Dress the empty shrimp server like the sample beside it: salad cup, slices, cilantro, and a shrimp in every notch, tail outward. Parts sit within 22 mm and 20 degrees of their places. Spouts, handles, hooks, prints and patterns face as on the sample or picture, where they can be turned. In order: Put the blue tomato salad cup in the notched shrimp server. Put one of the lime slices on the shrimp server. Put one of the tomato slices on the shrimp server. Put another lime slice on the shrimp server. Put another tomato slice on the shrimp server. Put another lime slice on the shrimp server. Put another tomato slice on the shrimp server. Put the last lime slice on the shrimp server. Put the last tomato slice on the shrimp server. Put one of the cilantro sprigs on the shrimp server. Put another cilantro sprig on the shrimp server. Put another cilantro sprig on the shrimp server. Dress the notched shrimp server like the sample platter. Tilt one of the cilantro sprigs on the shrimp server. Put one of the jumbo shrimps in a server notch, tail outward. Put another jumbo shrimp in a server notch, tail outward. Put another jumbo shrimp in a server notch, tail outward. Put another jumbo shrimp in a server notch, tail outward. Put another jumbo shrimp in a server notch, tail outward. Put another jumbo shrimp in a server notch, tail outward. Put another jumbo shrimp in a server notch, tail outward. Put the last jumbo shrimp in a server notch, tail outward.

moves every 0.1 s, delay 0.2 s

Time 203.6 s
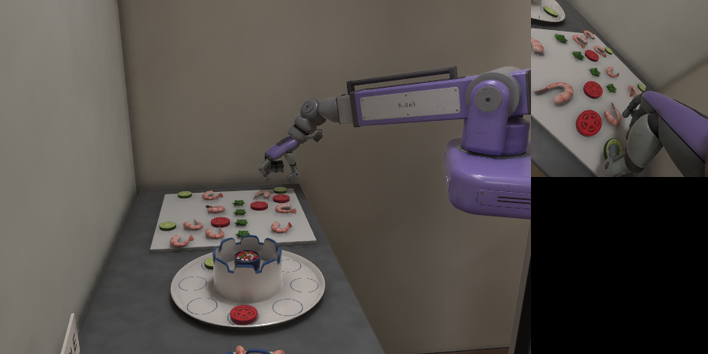C518 R508620605499600501402499483029t516515607i516581607m507536587r491532578l482532570e554566599

hold
R500500500
hold
hold
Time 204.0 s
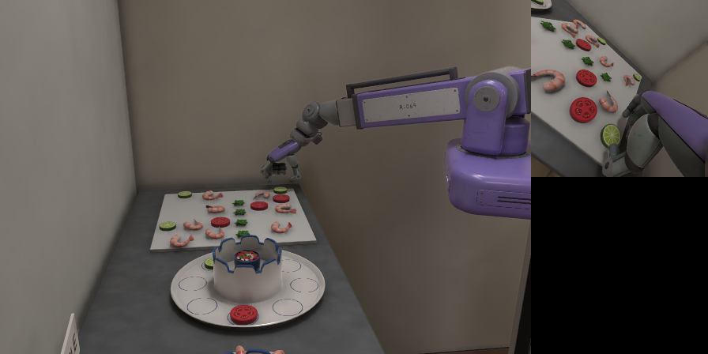C518 R508622609500600500401500486029t516515607i516581607m507536587r491532578l482532570e554567600

hold
hold
R500500499
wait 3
R501509501
R501518503
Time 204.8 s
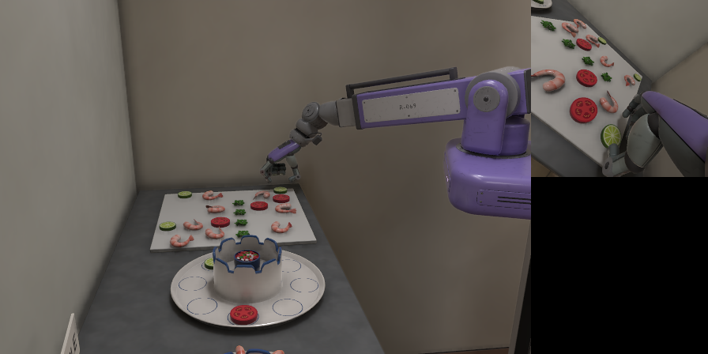C518 R508623608500600500401500486029t516515607i516581607m507536587r491532578l482532570e554567600

R501521503
R500516501
R500510500
hold
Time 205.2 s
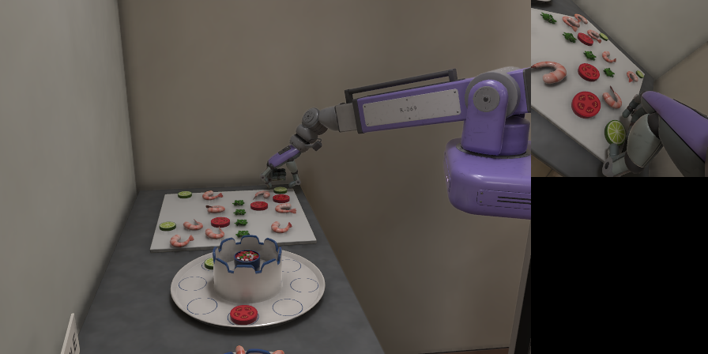C518 R508629609500600500401500486029t516515607i516581607m507536587r491532578l482532570e554573601

hold
Rt500502499i500498498
Rt501505498i501494498
R500501500t501505498
Rt501504498
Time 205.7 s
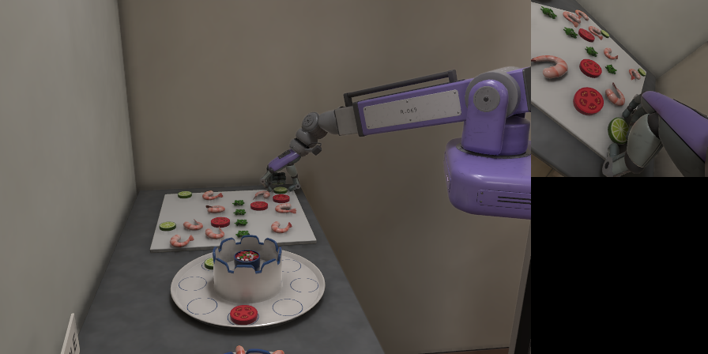C518 R508631609500600500401500486026t516517607i516579606m507536587r491532578l482532570e554574601

Rt501504498i501496500
Rt500501500i500499500
Rm500499499r500499499l501500500
R501500500m500499498r500499498l501500499
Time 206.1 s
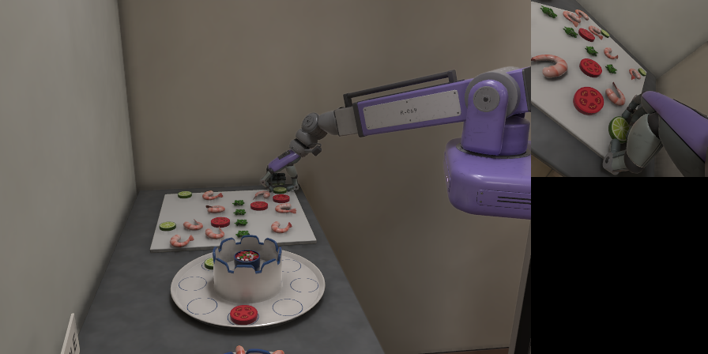C518 R508631609500600500401500486020t517521605i517576606m507536587r491532578l482532570e554574601

hold
hold
R500497500r500500498
R500493499m500500499
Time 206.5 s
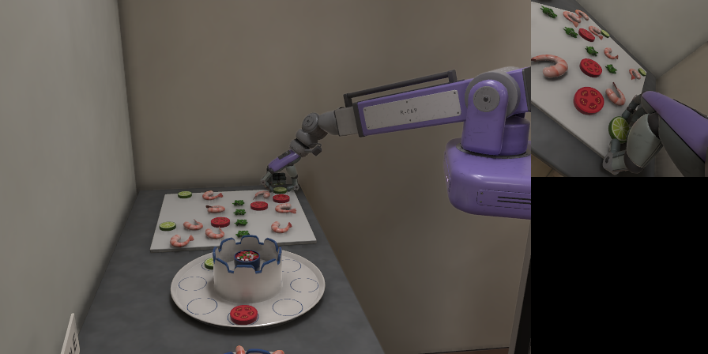C518 R508631609500600500401500486020t517520605i516576605m507535585r491531577l482532569e554574601

R500484493i501498500
R499475486500498500500
R492466474500494500500i500499499
R485461463500489500500t500501499
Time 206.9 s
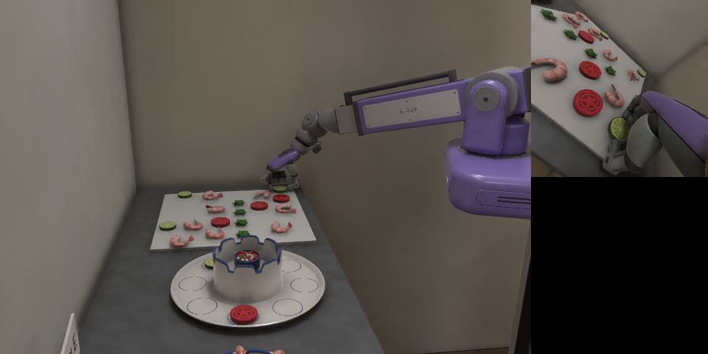C518 R508625607500600500401500485020t517520606i517575606m507535584r492531576l482532569e554569599

R483460452500486500500
R485463445500485500500i500499500
R484469439499485500500
R482475436499485500500
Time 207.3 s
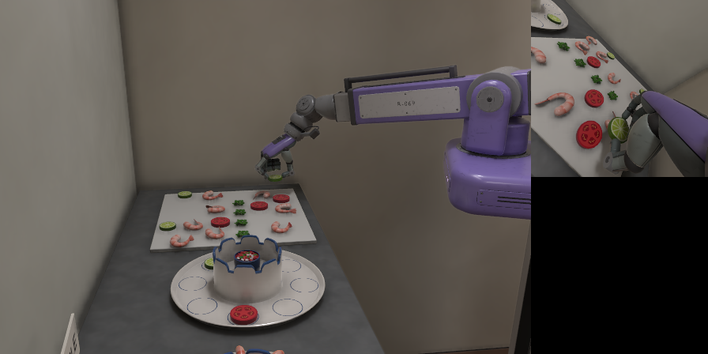C518 R503612593500600501404501472020t517521605i517575605m507535584r492531576l482532569e548557588

R481482434499485500500
R481488433499485500500
R482493432499486501500
R484496431499487501500
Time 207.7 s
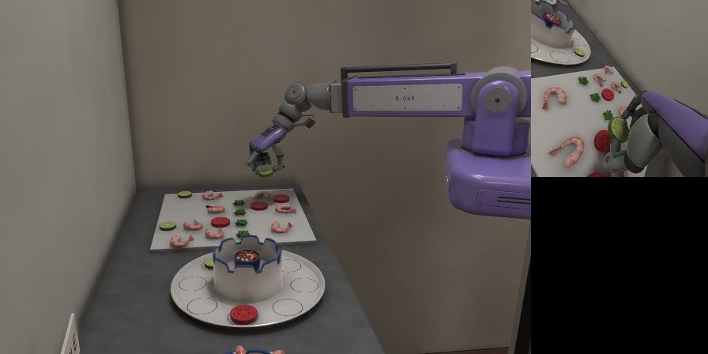C518 R496603568501600501412501453019t517521605i517575605m507535584r492531576l482532569e541551571

R488498430499487500500
R491499429498487500500
R495500429498487500500
R499500430499488501500
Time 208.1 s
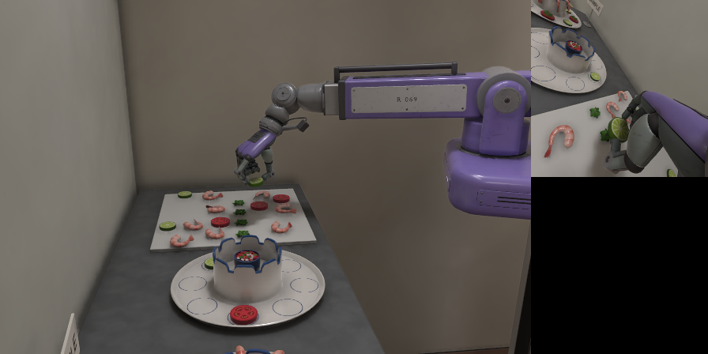C518 R490602537501600501423501436019t517521605i517575605m507535584r492531576l482532569e533550552

R504500429499488501500
R508500429499488500500
R512500431499487500500
R515500432499487500500
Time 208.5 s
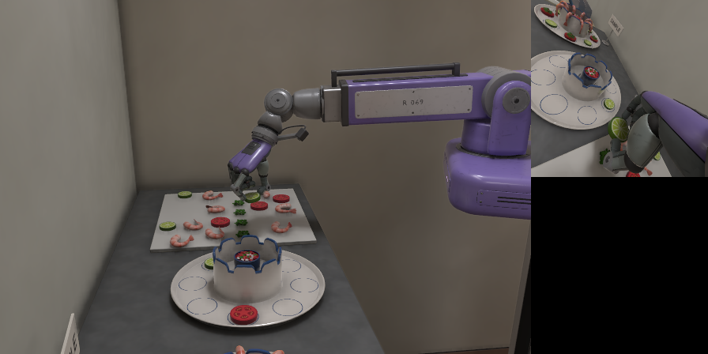C518 R490602513500600501433501426019t517521605i517575605m507535584r492531576l482532569e531550532

R520499432498487500500
R523499433498488500500
R527500434499488500500
R529501435499487500500
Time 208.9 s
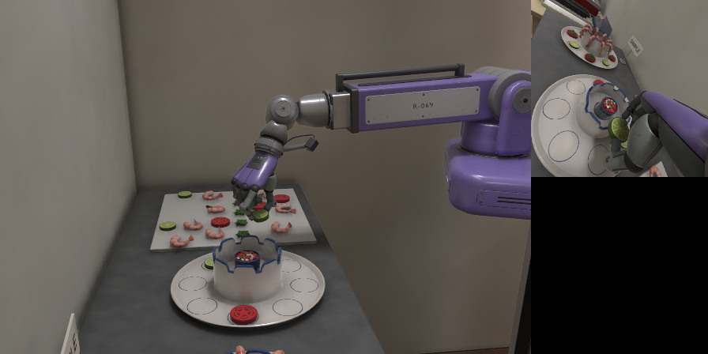C518 R497602486500600501447501415019t517521605i517575605m507535584r492531576l482532569e534550513

R529504436499487500500
R526509439499487500500
R517526452499486500500
R506543470499486499500
